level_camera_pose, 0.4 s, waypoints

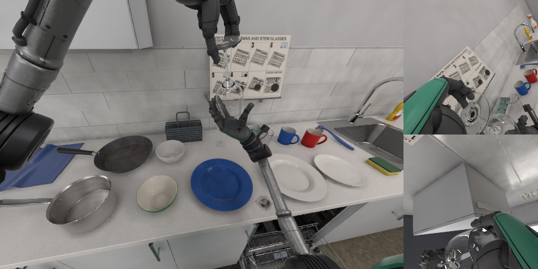R 94 157 402, -24 -94 -24, -79 5 61, 96, tips 16 -12 123, 22 106 124, 4 106 126, -13 106 122, -27 102 104. L 49 14 360, 30 91 30, -53 42 -74, 49, tips 15 -15 124, 24 -84 125, 6 -75 124, -10 -43 56, -22 -42 51. Base. Head -8 33. Camera 1440, 0 57 82, 100 0 0
R524539350476406476421505561096t500500500i500500500m500500500r500500500l500500500 L512503340530591530447542426049t500500500i500500500m500500500r500500500l500500500 B500500500 E500500

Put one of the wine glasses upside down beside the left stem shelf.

R533556356476406476421505561096t500500501m500501500r500501500l499502499 L512503340530590530447542426035t501484499i499513499m500505499l501501501
